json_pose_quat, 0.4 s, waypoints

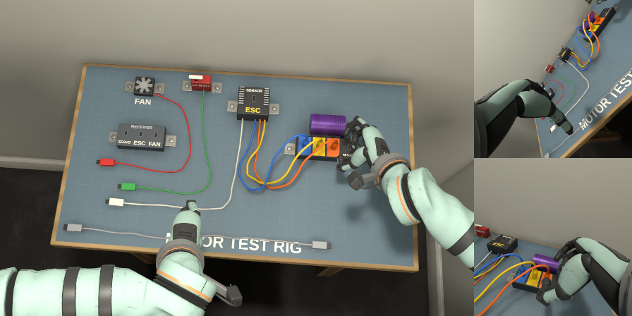R 662 -166 91, 17 55 -82, 97 -23 4, 23, tips 13 14 91, 14 64 91, 5 36 63. L 479 102 146, 1 18 -98, -100 2 -1, 32, tips 17 -9 103, 13 -70 94, 5 -37 63. Base. Camera 343 9 979, 31 1 -95, 3 -100 -1
{"right": {"position": [0.662, -0.166, 0.091], "rotation": [0.170, -0.746, -0.595, -0.247], "gripper": 0.023, "thumb": [0.013, 0.014, 0.091], "index": [0.014, 0.064, 0.091], "middle": [0.005, 0.036, 0.063]}, "left": {"position": [0.479, 0.102, 0.146], "rotation": [0.067, -0.698, 0.710, 0.062], "gripper": 0.032, "thumb": [0.017, -0.009, 0.103], "index": [0.013, -0.070, 0.094], "middle": [0.005, -0.037, 0.063]}, "base": [0.000, 0.000, 0.000]}

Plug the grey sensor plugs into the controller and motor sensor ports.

{"right": {"position": [0.597, -0.154, 0.104], "rotation": [0.011, -0.757, -0.651, -0.059], "gripper": 0.017, "thumb": [0.013, 0.018, 0.091], "index": [0.014, 0.060, 0.091]}, "left": {"position": [0.492, 0.190, 0.120], "rotation": [0.133, -0.683, 0.707, 0.125], "gripper": 0.028, "thumb": [0.013, -0.010, 0.091], "index": [0.014, -0.060, 0.091], "middle": [0.005, -0.037, 0.062]}}
